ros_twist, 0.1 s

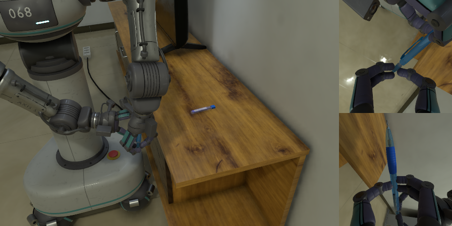R 304 198 109, 24 95 -21, 11 18 98, 3, tips 0 -9 83, 8 6 85, -8 5 85. L 369 175 99, -11 -19 -98, -40 91 -13, 3, tips 0 8 84, 8 -7 85, -8 -5 85. Camera 809 145 493, -80 18 -58, 26 96 -6

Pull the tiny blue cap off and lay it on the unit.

right_twist: {linear: {x: 0.000, y: 0.000, z: 0.000}, angular: {x: 0.00, y: 0.00, z: 0.00}}
right_gripper: {position: 0.000}
right_thumb: {thumb_x: 0.000, thumb_y: 0.000, thumb_z: 0.000}
right_index: {index_x: 0.000, index_y: 0.000, index_z: 0.000}
right_middle: {middle_x: 0.000, middle_y: 0.000, middle_z: 0.000}
left_twist: {linear: {x: 0.000, y: 0.000, z: 0.000}, angular: {x: 0.00, y: 0.00, z: 0.00}}
left_gripper: {position: 0.001}
left_thumb: {thumb_x: 0.000, thumb_y: -0.013, thumb_z: -0.020}
left_index: {index_x: 0.000, index_y: 0.012, index_z: -0.014}
left_middle: {middle_x: 0.000, middle_y: 0.007, middle_z: -0.019}
